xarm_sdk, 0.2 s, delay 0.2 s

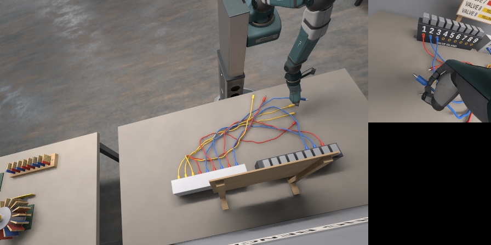R 185 -372 905, 42 12 -90, -39 -87 -29, 0, tips 18 35 106, 19 51 108, 7 45 62. Base. Camera -355 -909 2004, -9 45 -89, 97 -16 -18
arm.set_servo_cartesian([185.1, -371.8, 904.9, -161.9, -18.9, -29.8])
arm.set_gripper_position(0)
arm.move_thumb(18.3, 35.1, 106.5)
arm.move_index(19.2, 51.1, 108.1)
arm.move_middle(6.7, 45.3, 62.2)
base.move(0.0, 0.0, 0.0)

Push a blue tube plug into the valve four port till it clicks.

arm.set_servo_cartesian([159.0, -409.4, 906.6, -155.1, -18.3, -47.5])
arm.move_thumb(18.4, 42.5, 103.0)
arm.move_index(20.2, 43.9, 103.6)
arm.move_middle(6.7, 44.6, 63.1)
